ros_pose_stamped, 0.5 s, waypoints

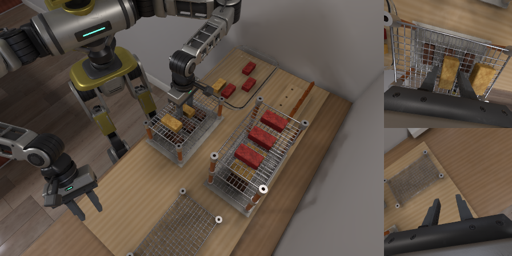R 566 -256 187, 50 -4 -87, -8 -100 0, 36. L 405 150 157, 0 -1 -100, 31 -95 1, 44. Base. Camera 840 -101 828, -44 28 -85, 56 83 -1
right_pose: {position: {x: 0.5664, y: -0.2556, z: 0.1868}, orientation: {x: 0.965, y: -0.037, z: 0.259, w: 0.009}}
right_gripper: {position: 0.0359}
left_pose: {position: {x: 0.4051, y: 0.1497, z: 0.1574}, orientation: {x: 0.988, y: 0.157, z: -0.002, w: 0.003}}
left_gripper: {position: 0.0437}
base: {forward: 0.0000, left: 0.0000, turn_left: 0.000}

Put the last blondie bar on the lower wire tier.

right_pose: {position: {x: 0.5665, y: -0.2556, z: 0.1868}, orientation: {x: 0.965, y: -0.037, z: 0.259, w: 0.009}}
left_pose: {position: {x: 0.4049, y: 0.1509, z: 0.1812}, orientation: {x: 0.988, y: 0.152, z: -0.003, w: 0.003}}
left_gripper: {position: 0.0483}
